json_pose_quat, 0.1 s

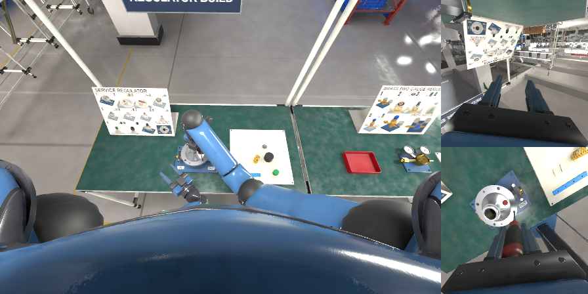R 435 105 238, 0 -1 -100, -38 -92 0, 30. L 346 258 176, 65 76 3, -75 63 22, 49. Base. Camera 93 1 942, 45 1 -89, 2 -100 0
{"right": {"position": [0.435, 0.105, 0.238], "rotation": [0.002, 0.981, -0.196, 0.001], "gripper": 0.030}, "left": {"position": [0.346, 0.258, 0.176], "rotation": [0.615, -0.222, 0.659, 0.372], "gripper": 0.049}, "base": [0.000, 0.000, 0.000]}

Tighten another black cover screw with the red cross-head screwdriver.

{"right": {"position": [0.436, 0.104, 0.233], "rotation": [-0.002, 0.985, -0.170, 0.000], "gripper": 0.001}}
